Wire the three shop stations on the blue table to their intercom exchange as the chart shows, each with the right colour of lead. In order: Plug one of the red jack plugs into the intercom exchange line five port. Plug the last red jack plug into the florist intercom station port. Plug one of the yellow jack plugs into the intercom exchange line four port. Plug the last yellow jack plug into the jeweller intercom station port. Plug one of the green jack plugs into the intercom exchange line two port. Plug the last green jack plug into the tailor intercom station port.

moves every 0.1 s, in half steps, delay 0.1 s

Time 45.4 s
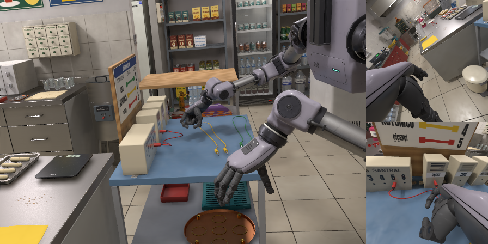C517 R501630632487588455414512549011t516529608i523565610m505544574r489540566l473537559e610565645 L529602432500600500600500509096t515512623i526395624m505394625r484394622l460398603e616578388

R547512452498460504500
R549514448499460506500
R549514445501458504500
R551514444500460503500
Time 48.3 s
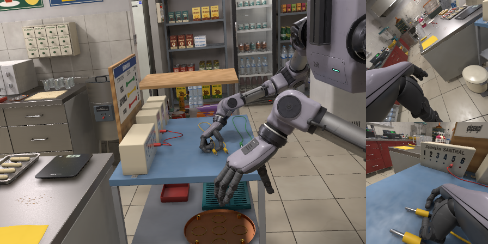C517 R522649605511588454401506487011t516528608i522565610m505544574r489540566l473537559e617578636 L529602432500600500600500509096t515512623i526395624m505394625r484394622l460398603e616578388

Rt499503501i500496500
Rt499504501i499495500
hold
Rt499503500i499495500
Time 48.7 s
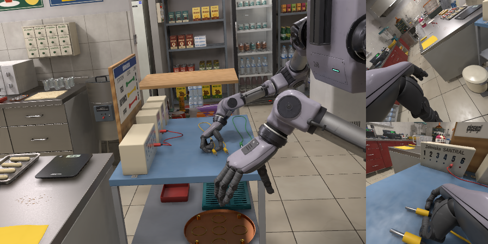C517 R522649605511588454401506487006t517531608i522560610m505544574r489540566l473537559e617578636 L529602432500600500600500509096t515512623i526395624m505394625r484394622l460398603e616578388

Ri500495500
Rt499502500i500495500
Rt499500500i500498499
Rt500504498i500496496m500500498r500500498l500500498
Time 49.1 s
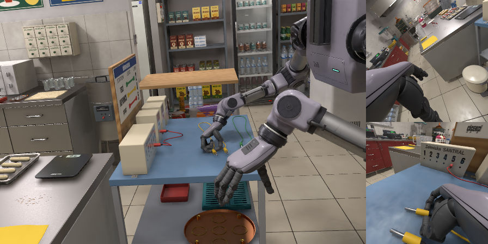C517 R522649605511588454401506487004t516532608i522557610m505544574r489540566l473537559e617578636 L529602432500600500600500509096t515512623i526395624m505394625r484394622l460398603e616578388

Rt500508496i499493494m500500497r500500497
Rm500500497l500500497
R500492500t501509497i500492496m500500497r500500497
R500476500i499492497m500500497r500500497l500500498
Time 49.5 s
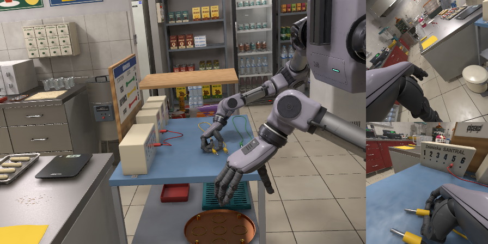C517 R522649605511588454401506487002t515533606i522556608m505544571r489540563l473537557e617578636 L529602432500600500600500509096t515512623i526395624m505394625r484394622l460398603e616578388

R500460500t502507499i500493498m500500497l500500498
R500452503t502504500i500496499m500500497r500500497l500500498
R500454500t502503500i500497499m500500497l500500498
R500460500500500500500t502503498m500500497r500501497l500501498
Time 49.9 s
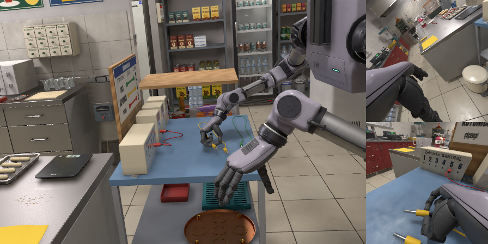C517 R522640605511588454401506488002t515532608i522556609m505544567r489540559l473537554e616567644 L529602432500600500600500509096t515512623i526395624m505394625r484394622l460398603e616578388

R500476500m500500497
R500490500t501504498m500501498l500501499
Rr500501499l500501499
hold
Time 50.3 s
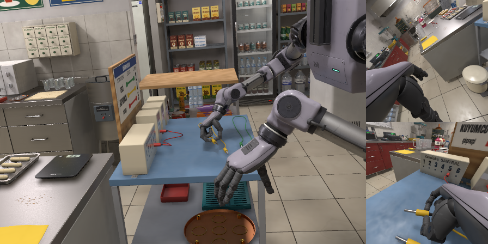C517 R522637605511588454401506488003t516532608i522556610m505545564r488542557l473539552e614561646 L529602432500600500600500509096t515512623i526395624m505394625r484394622l460398603e616578388

R500500500
R493494500500506500500t502508497i500493496m500500501
R482486498501514502500t502512495i499490494l500501500
R473484497502524503500i499490493m500500499l500501499
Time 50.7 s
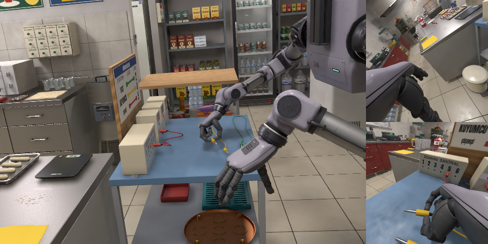C517 R520636605509588454400506492002t515533608i522556609m505545564r488542557l472539552e615562646 L529602432500600500600500509096t515512623i526395624m505394625r484394622l460398603e616578388

R469484498502532503500t502513495i499488493r500501499
R468488496503536505500t503514494i499487493
R469490498503538505500t504516492i499485491
R472492498502540506500t505519490i499483488
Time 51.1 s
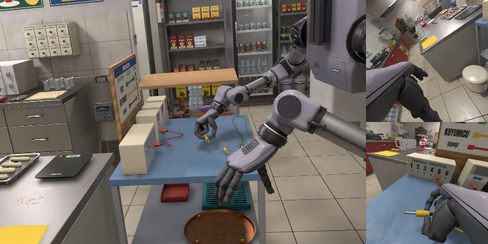C517 R513633604496589455401503516001t514534608i522555609m505545563r488543556l472540551e618572640 L529602432500600500600500509096t515512623i526395624m505394625r484394622l460398603e616578388

R472494498502540506500t506521488i499481486
R473496497503540505500t506523486i498479484
R473496497503540505500t507525484i498477482
R474496499503540505500
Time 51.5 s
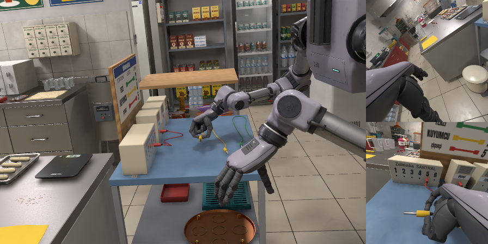C517 R508632604482589459408500540000t513534608i522555609m505545563r488543556l472540551e620583631 L529602432500600500600500509096t515512623i526395624m505394625r484394622l460398603e616578388

R474498499503538505500
R476500497505538504500t509525485
R476502497505538504500
R476500497503538505500
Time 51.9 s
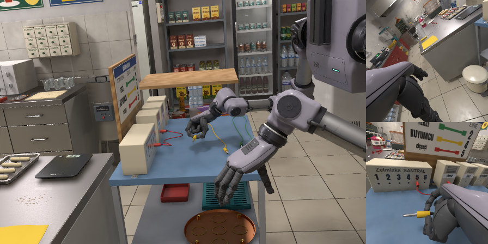C517 R502631604469589468422496563000t512535607i522554609m505545563r488543556l472540551e619598615 L529602432500600500600500509096t515512623i526395624m505394625r484394622l460398603e616578388

R476500497503540505500
R475500496503540505500
R475502496505538504500
R473502497504540502500t510525484
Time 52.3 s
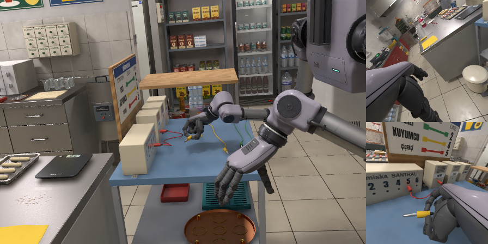C517 R497631604459589479443492582000t512535607i522555609m505545563r488543556l472540551e613607597 L529602432500600500600500509096t515512623i526395624m505394625r484394622l460398603e616578388

R473502497502540503500
R472500495503540505500
R473502493503540505500
R470504492503540505500
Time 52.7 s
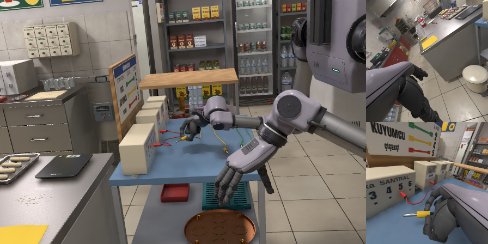C517 R491631604452588494468489594000t512535607i522555609m505545563r488543556l472540551e603611582 L529602432500600500600500509096t515512623i526395624m505394625r484394622l460398603e616578388

R470506492505538504500
R467508492505538504500t511521487i499481486m500500499l500501499
R465512488502540503500t510516491i499485490m500501498r500501498
R461516484502538503500t509512493i499489493r500501499l500501499
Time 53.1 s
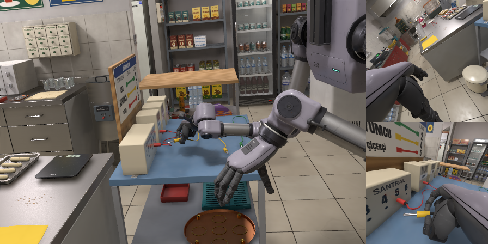C517 R485632603450586510495486599000t513535608i522555609m505545562r488543556l472541551e592610570 L529602432500600500600500509096t515512623i526395624m505394625r484394622l460398603e616578388

R459522480503536505500t508512493
R463524480502532503500t506513493m500500501r500500501
R469522481502524503500
R478516486501514502500
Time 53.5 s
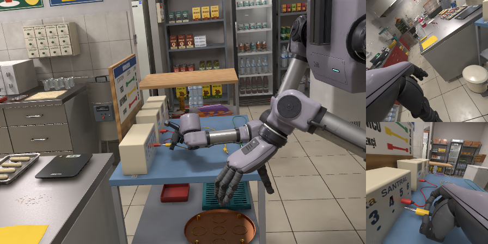C517 R477636600452585523520485597002t518534608i522556610m505546561r488544555l472541550e578606562 L529602432500600500600500509096t515512623i526395624m505394625r484394622l460398603e616578388

R490508493500506500500
R499502498
hold
Rt503513494r500499500l500499501
hold
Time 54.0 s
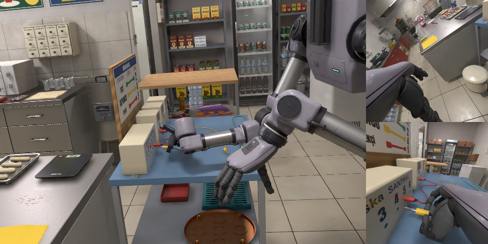C517 R475638598453584525524485596002t518534608i522556610m505546562r488544555l472541550e573604560 L529602432500600500600500509096t515512623i526395624m505394625r484394622l460398603e616578388

hold
hold
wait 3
R496500501500500493500
R490500503498498487500
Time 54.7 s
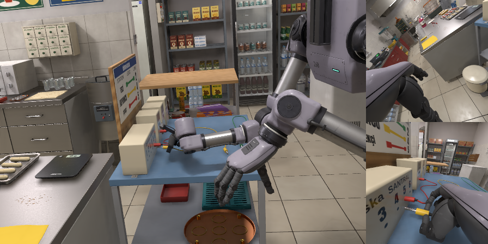C517 R475638598453584525524485596002t518534608i522556610m505546562r488543555l472540551e573604560 L529602432500600500600500509096t515512623i526395624m505394625r484394622l460398603e616578388

R484498502498498487500
R484500502499498491500
R486500500
R484500502
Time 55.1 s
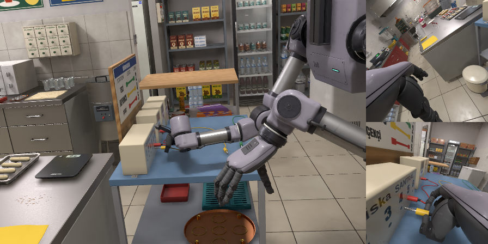C517 R472638599459588524521484596002t518534608i522556610m505546562r488543555l472540551e568601561 L529602432500600500600500509096t515512623i526395624m505394625r484394622l460398603e616578388

R477498502
R474498501500502500500
R470498499500506500500t500513495
R472498498501510502500
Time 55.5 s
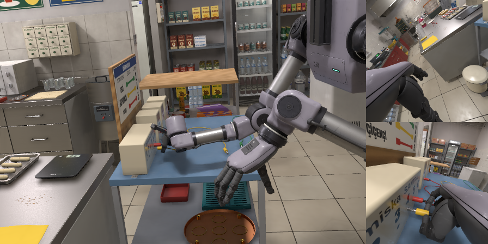C517 R469638599460588524522484596002t517534608i522556610m505546562r488543555l472540551e564598561 L529602432500600500600500509096t515512623i526395624m505394625r484394622l460398603e616578388

R466494500t501515493i499485490
R466496500500504500500t503517491i499483488
R462496498498504501500t506519490i499481486
R459492498500506503500t507521489i498479485
